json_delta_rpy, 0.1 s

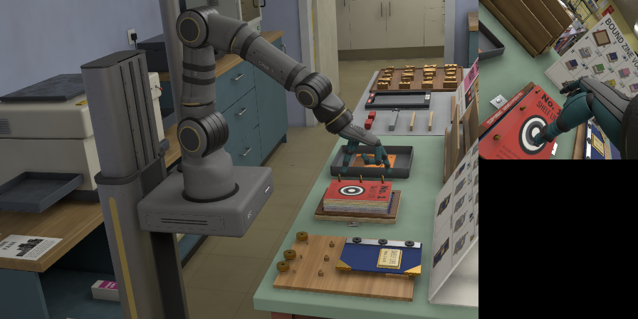R 466 -44 94, 0 0 -100, 100 0 0, 61, tips 13 -11 103, 13 89 104, 5 37 63. Base. Camera 635 -1274 588, -34 88 -34, 94 32 -10

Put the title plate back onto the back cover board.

{"arm": {"position": {"x": 4.1, "y": -11.7, "z": -0.1}, "grip": 0.71, "thumb": {"thumb_x": -0.3, "thumb_y": 3.1, "thumb_z": 1.1}, "index": {"index_x": -0.7, "index_y": -7.4, "index_z": 0.8}}}
